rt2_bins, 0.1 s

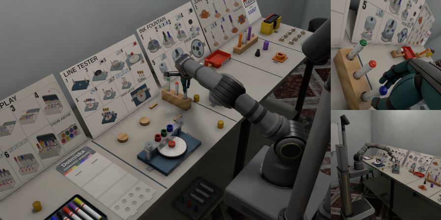R 591 -139 947, -1 0 -100, 46 -89 0, 27, tips 13 20 104, 20 59 105, 5 59 105. Base. Camera -228 975 1920, 50 -60 -62, -77 -64 -1

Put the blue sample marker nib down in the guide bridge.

0 128 128 128 128 128 128 185 128 129 128 128 127 128 128 126 128 128 128 128
